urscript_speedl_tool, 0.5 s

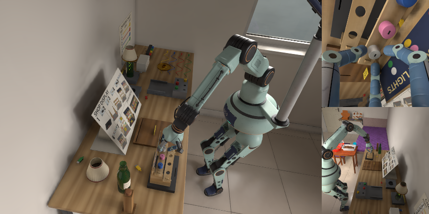R 91 829 657, -27 96 8, -93 -28 23, 33, tips 0 -25 147, 21 13 146, -21 12 147. Base. Camera 971, 6 66 75, 100 -9 0

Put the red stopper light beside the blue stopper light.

speedl(in_tool([-0.112, -0.024, -0.077, 0.08, 0.14, -0.06]), a=5)
rq_move(200)
set_thumb([0.000, 0.004, -0.001])
set_index([-0.005, -0.003, -0.001])
set_middle([0.006, -0.003, -0.002])
set_base([0.000, 0.000, 0.000])
